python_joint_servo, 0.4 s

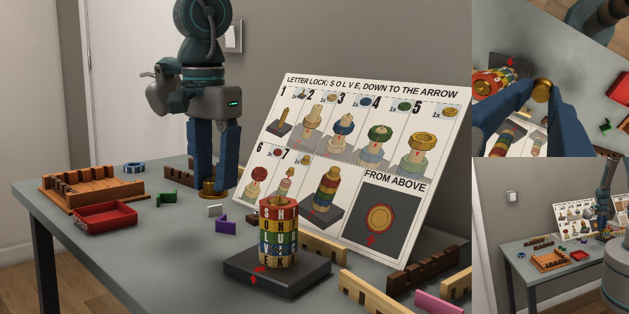R joints -5 36 117 -1 27 -31, 510 44 125, 1 0 -100, -59 80 -1, 31. Torso joints 255. Base. Camera 421 -676 340, 18 95 -24, 98 -19 0
arm.servo_j([-0.093, 0.621, 2.036, -0.011, 0.476, -0.533])
arm.gripper.move(0.031)
torso.move(0.255)
base.move(0.000, 0.000, 0.000)

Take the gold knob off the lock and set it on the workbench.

arm.servo_j([-0.122, 0.737, 2.068, -0.003, 0.331, -0.512])
arm.gripper.move(0.000)
